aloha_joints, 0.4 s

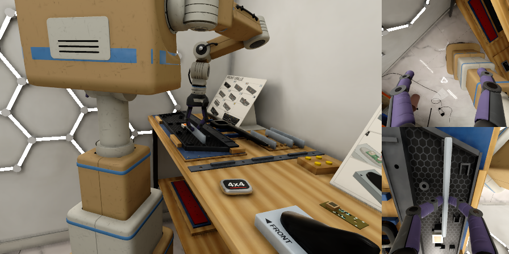R joints 88 31 -115 128 -67 -19 56, 259 -211 69, 1 4 -100, -60 80 3, 6, tips 0 -11 145, 0 11 146. L joints 111 39 -116 142 -70 1 -81, 255 257 171, 0 0 -100, 0 -100 0, 126, tips 0 75 146, 0 -74 147. Torso joints 616. Base. Camera -603 -457 328, 92 28 -27, 30 -95 3
[1.945, 0.688, -2.019, 2.477, -1.223, 0.016, -1.413, 1.00, 0.000, 0.075, 0.146, 0.000, -0.074, 0.147, 1.528, 0.545, -2.008, 2.234, -1.175, -0.323, 0.983, 0.04, 0.000, -0.011, 0.145, 0.000, 0.011, 0.146, 0.616, 0.000, 0.000, 0.000]

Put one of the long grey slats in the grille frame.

[1.945, 0.688, -2.019, 2.477, -1.223, 0.016, -1.413, 1.00, 0.000, 0.075, 0.146, 0.000, -0.074, 0.147, 1.510, 0.558, -2.013, 2.236, -1.160, -0.359, 0.974, 0.00, 0.000, 0.009, 0.135, 0.000, -0.017, 0.130, 0.616, 0.000, 0.000, 0.000]
